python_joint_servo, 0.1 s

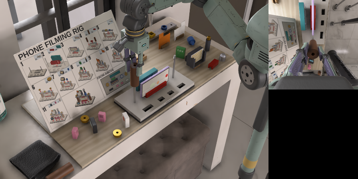R joints 17 110 -70 109 -64 101 7, 535 285 201, 0 0 -100, -100 -3 0, 30. Torso joints 611. Base. Camera -235 953 1039, 56 -48 -68, -65 -76 0
arm.servo_j([0.297, 1.920, -1.223, 1.907, -1.117, 1.762, 0.119])
arm.gripper.move(0.030)
torso.move(0.611)
base.move(0.000, 0.000, 0.000)

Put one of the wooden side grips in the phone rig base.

arm.servo_j([0.304, 1.884, -1.270, 1.955, -1.161, 1.718, 0.131])
arm.gripper.move(0.027)
